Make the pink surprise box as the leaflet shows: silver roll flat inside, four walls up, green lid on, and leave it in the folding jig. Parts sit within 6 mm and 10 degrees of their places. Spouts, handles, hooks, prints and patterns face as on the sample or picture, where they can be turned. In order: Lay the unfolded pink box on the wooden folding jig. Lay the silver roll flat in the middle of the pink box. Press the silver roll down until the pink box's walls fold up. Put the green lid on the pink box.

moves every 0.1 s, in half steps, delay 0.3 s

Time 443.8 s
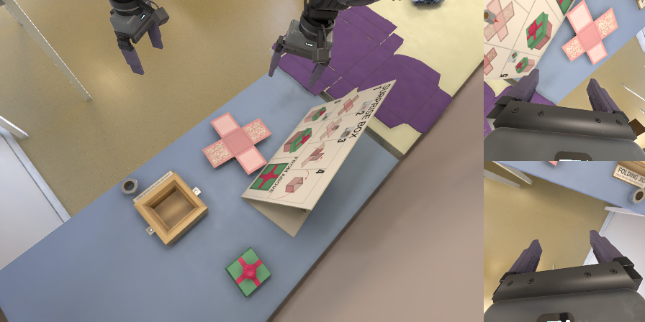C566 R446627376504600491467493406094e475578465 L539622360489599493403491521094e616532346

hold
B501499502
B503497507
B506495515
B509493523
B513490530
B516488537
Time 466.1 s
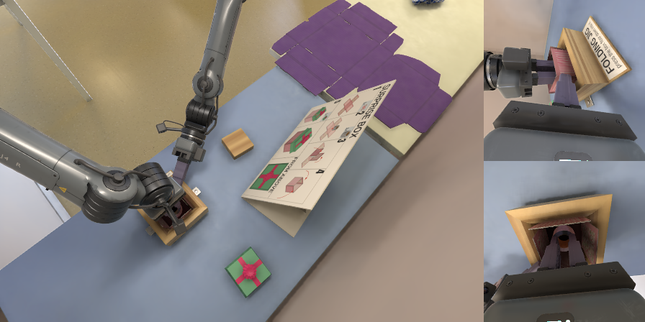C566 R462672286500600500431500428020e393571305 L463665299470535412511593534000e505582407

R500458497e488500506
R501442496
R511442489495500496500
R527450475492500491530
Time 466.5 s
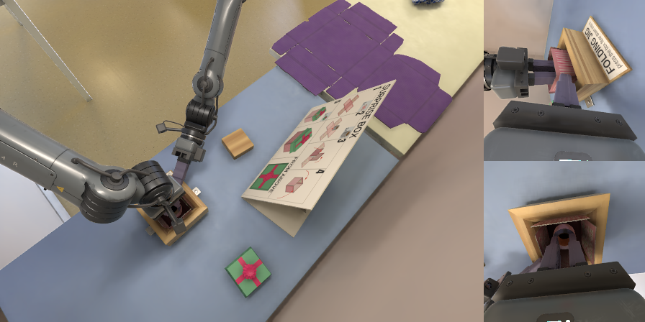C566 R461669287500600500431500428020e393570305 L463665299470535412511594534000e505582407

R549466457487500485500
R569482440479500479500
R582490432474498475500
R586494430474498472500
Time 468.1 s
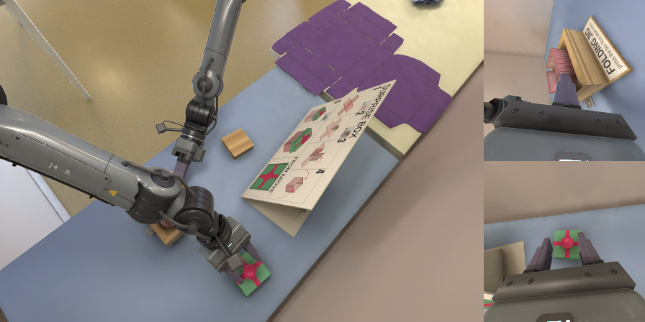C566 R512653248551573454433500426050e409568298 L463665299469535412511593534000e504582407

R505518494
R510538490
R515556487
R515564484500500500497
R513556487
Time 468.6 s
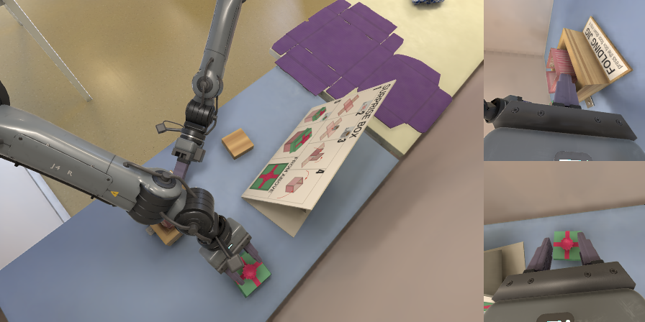C566 R513655247551572454433500426050e411568298 L463665299470535412511593534000e505582407

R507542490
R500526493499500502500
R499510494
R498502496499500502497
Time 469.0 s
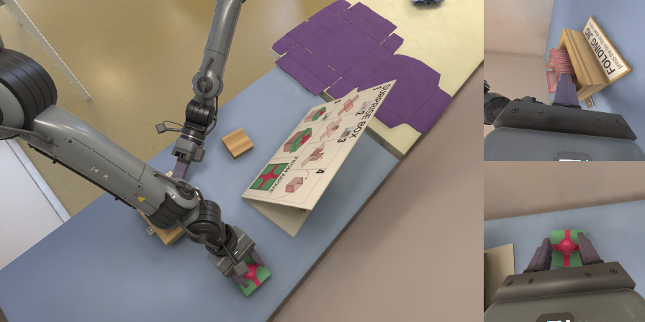C566 R516666245552572454433501426050e427569302 L463665299470535412511593534000e504582407

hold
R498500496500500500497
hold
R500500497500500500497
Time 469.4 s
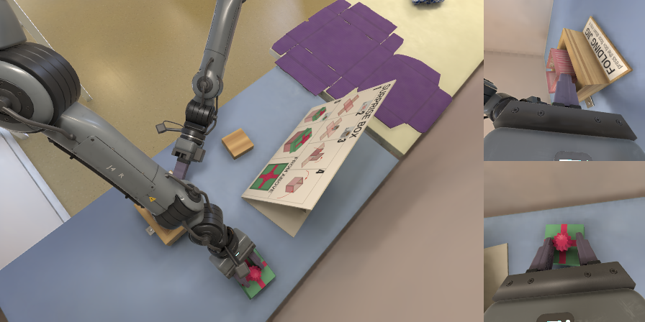C566 R517671244552572454433500426044e433568304 L463665299469536412511593534000e504582407

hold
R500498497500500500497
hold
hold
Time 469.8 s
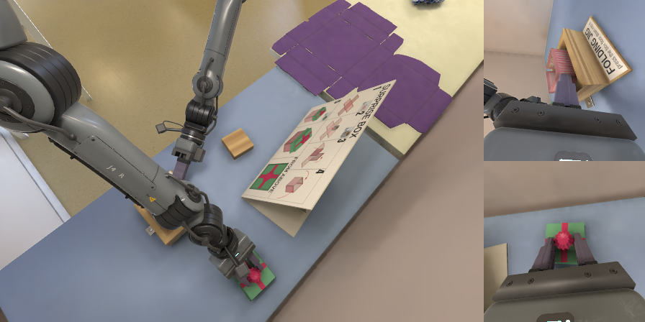C566 R517671244552572454433500426039e434568304 L463665299470536412511593534000e504582407

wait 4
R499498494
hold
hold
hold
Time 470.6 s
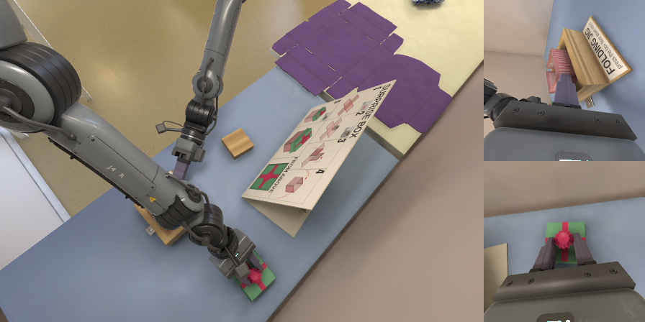C566 R517671244552572454433500426037e433568304 L463665299470536412511593534000e504582407

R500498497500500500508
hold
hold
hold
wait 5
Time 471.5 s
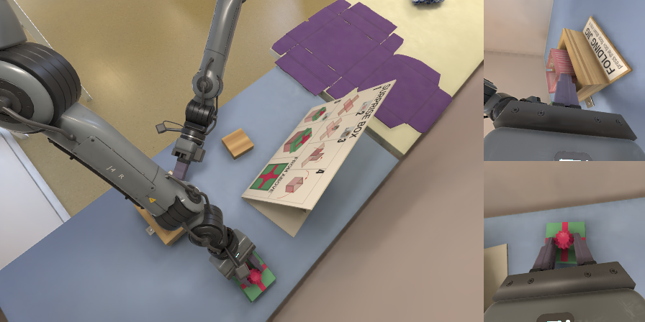C566 R517671244552572454433500426037e433568303 L463665299470536412511593534000e504582407

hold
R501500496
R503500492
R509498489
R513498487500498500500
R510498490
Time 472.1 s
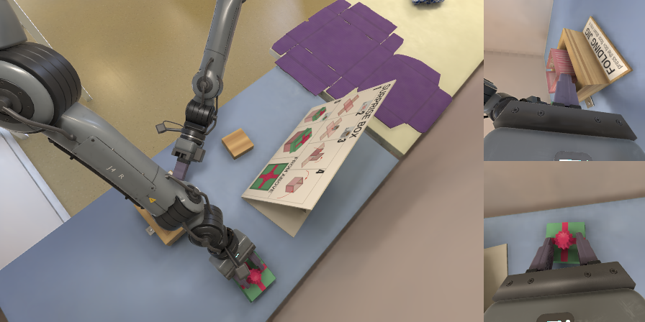C566 R517671243551572454433500426045e434568303 L463665299470536412511593534000e504582407

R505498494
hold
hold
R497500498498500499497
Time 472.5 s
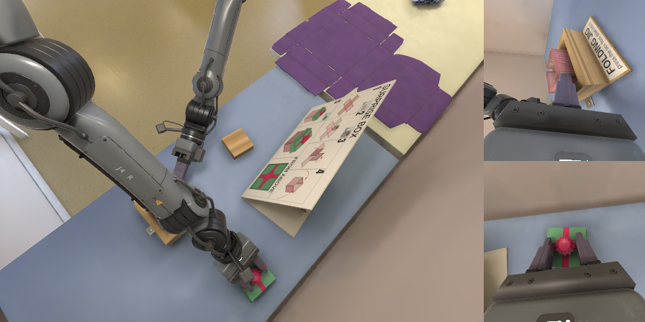C566 R519671242552572455434500425045e439566304 L463665299469536412511593534000e504582407

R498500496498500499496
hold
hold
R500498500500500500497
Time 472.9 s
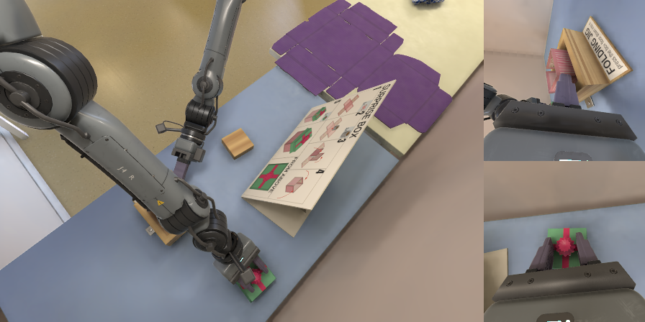C566 R519671242552572454434500425045e440566304 L463665299469536412511593534000e504582407

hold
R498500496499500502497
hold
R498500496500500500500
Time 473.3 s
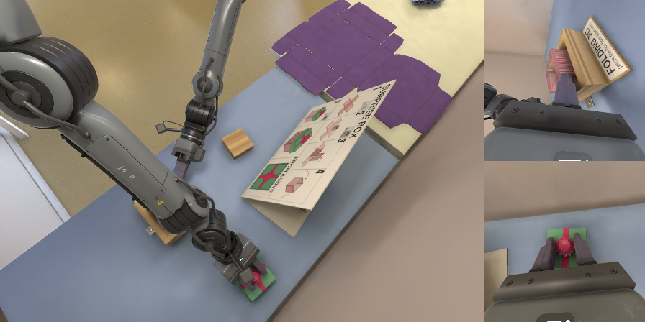C566 R519671242552572454434500425038e440566304 L463665299469536412511593534000e504582407

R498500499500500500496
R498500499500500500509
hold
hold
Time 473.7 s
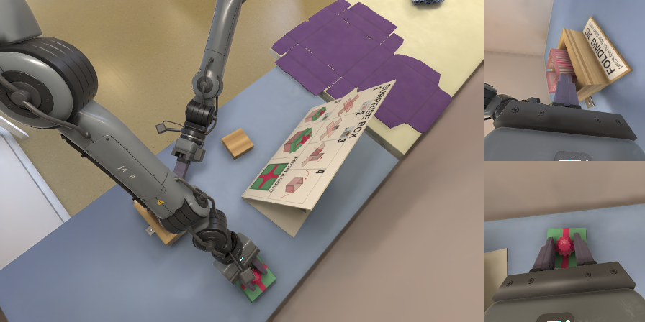C566 R519671241552572454434500425037e440566304 L463665299470536412511593534000e504582407

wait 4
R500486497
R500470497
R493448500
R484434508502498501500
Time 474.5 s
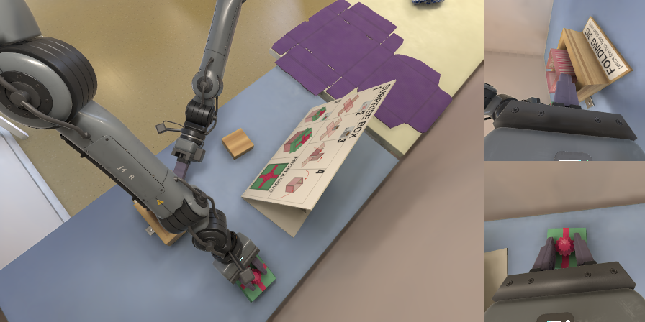C566 R519671242552572454434500425037e440566304 L463665299469536412511593534000e504582407

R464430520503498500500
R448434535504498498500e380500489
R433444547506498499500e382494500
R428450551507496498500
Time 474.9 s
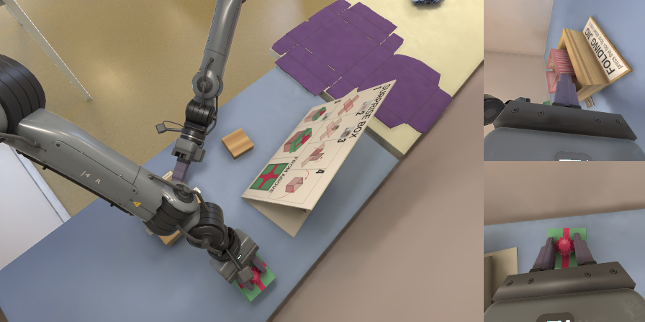C566 R517659243552573455434500425037e423567298 L463665299469536412511593534000e504582407

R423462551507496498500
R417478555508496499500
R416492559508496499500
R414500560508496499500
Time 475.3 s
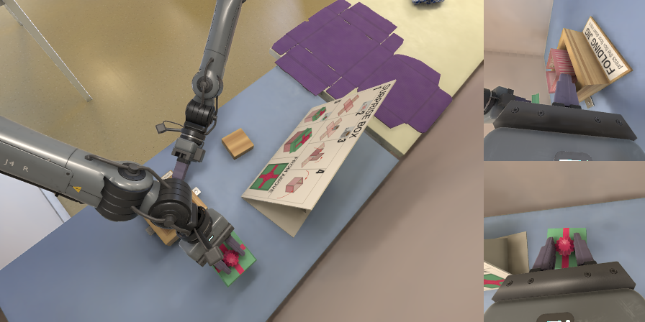C566 R501647253553574459436504424037e397566296 L463665299469536412511593534000e504582407

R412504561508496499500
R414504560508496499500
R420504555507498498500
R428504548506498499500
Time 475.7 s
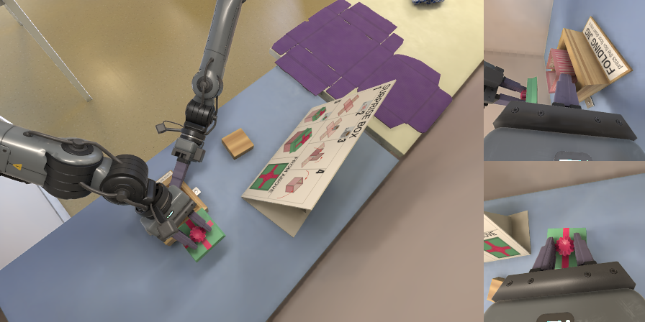C566 R485646265554576464438508422037e377559298 L463665299469536412511593534000e504582407

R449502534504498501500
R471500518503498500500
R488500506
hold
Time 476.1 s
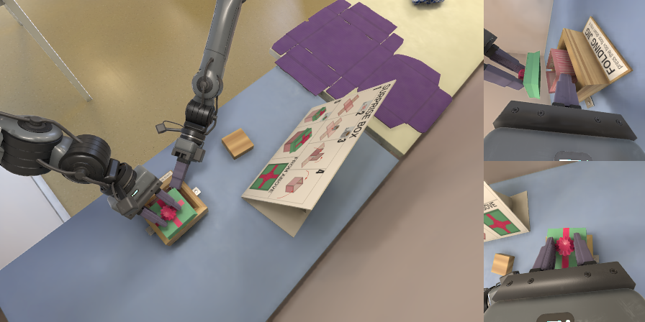C566 R465647278555578470439513422037e363551301 L463665299470536412511593534000e504582407

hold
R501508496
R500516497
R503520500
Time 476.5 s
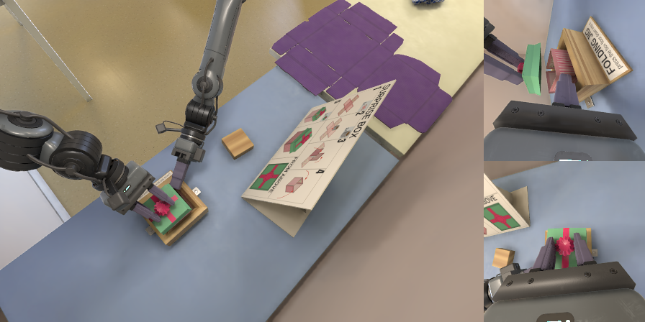C566 R463647280556578471440514421037e360549301 L463665299470536412511593534000e504582407

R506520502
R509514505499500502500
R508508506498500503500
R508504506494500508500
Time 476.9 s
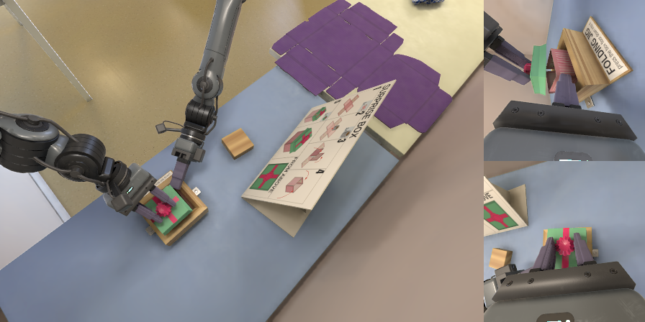C566 R464650280556578471440514421037e361551302 L463665299470536412511593534000e504582407

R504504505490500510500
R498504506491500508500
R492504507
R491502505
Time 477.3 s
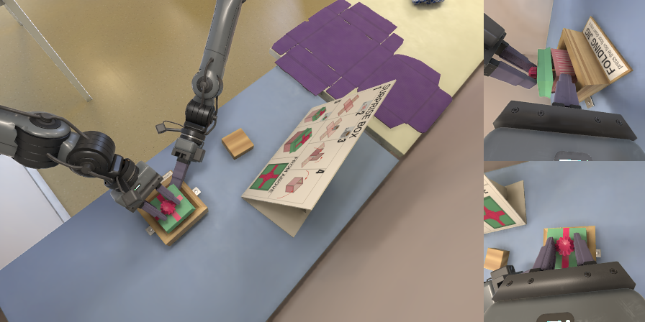C566 R465652282554579469440510421037e364554303 L463665299470536412511593534000e504582407

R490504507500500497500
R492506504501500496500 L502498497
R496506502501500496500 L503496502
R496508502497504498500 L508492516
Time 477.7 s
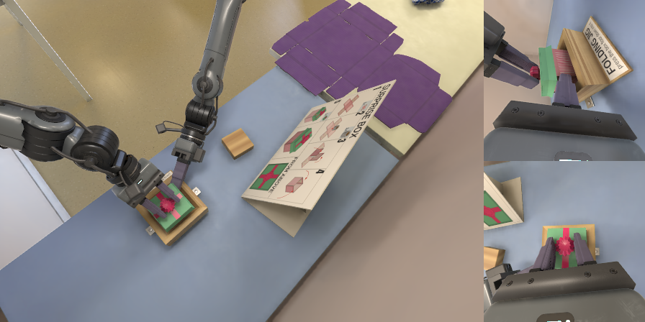C566 R464653283551579466439505421037e364555304 L463665299469536412511593534000e504582407

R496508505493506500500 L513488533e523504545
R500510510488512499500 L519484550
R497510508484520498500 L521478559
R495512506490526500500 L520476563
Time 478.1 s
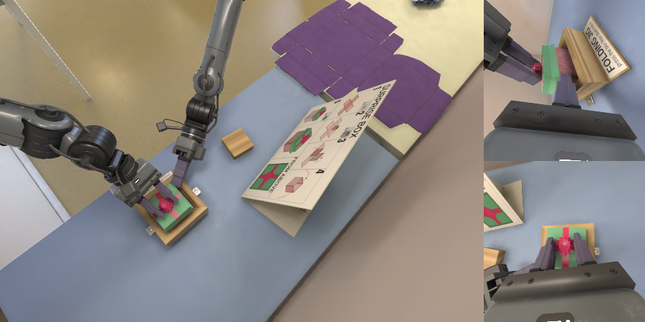C566 R463653283553577464439506421037e363556306 L464664300470536412511593534000e505582410

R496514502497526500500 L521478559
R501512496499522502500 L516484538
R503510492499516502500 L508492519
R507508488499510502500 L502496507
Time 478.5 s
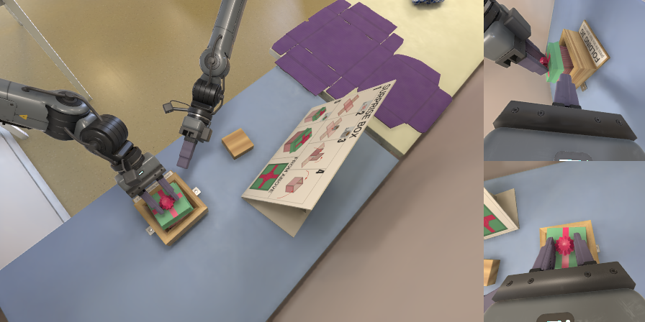C566 R463654285549572451429501429037e365561312 L468660312470536412511593534000e511582425

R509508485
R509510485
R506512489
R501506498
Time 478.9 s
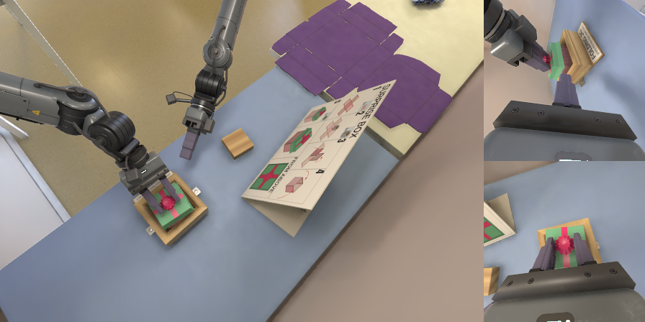C566 R463655285544573447422501437037e368564315 L470657318470536412511593534000e514581431

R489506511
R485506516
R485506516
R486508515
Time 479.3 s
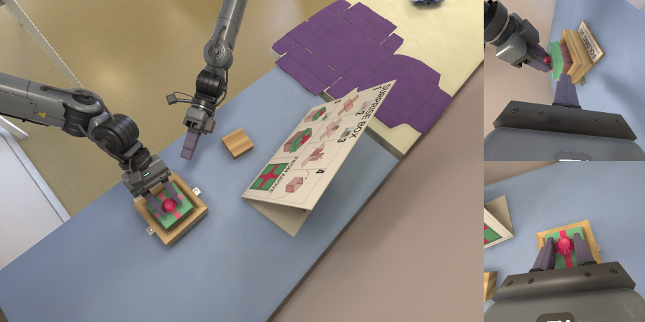C566 R464656283543572445421500438037e369565316 L470657318470536412511593534000e514581431

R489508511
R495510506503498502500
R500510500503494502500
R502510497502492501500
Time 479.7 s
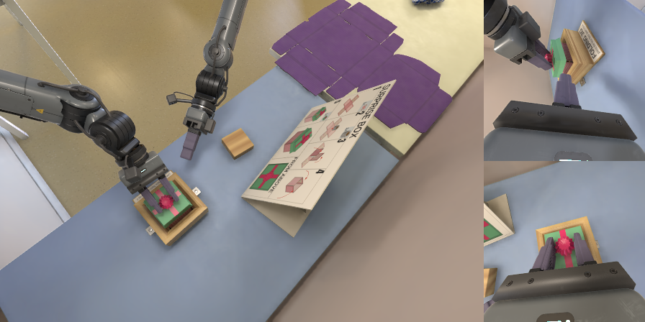C566 R462656285544571445422500438037e368565317 L470657318470536412511593534000e514581431

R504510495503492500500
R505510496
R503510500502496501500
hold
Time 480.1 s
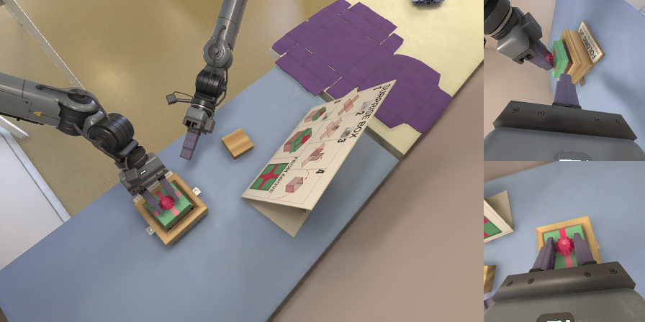C566 R463657285546571447424500435037e368564316 L470657318470536412511593534000e514581431

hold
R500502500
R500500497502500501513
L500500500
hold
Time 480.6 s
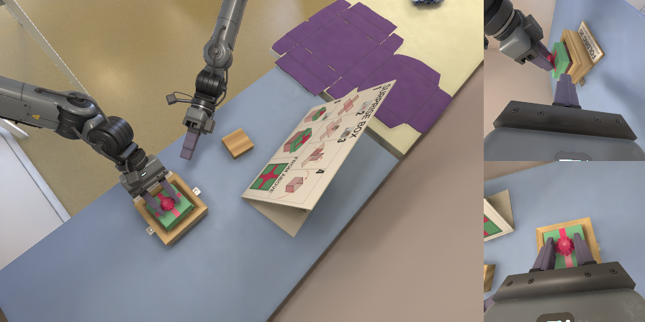C566 R463658285547572448425500433037e368564315 L470657318470536412511593534000e514581431

hold
R500498500
R498490503
R495480506
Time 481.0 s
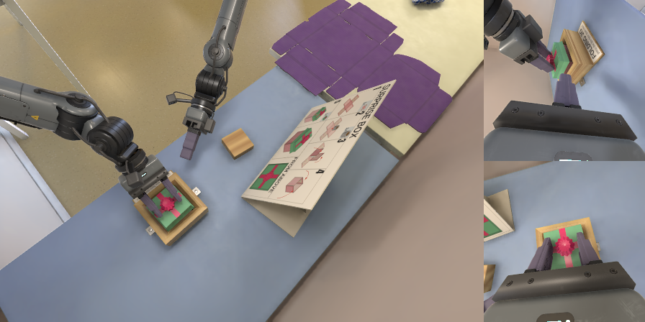C566 R463658284546572448425500433050e368564314 L470657318470536412511593534000e514581431

R487466513
R481452521
R470446532
R464446540
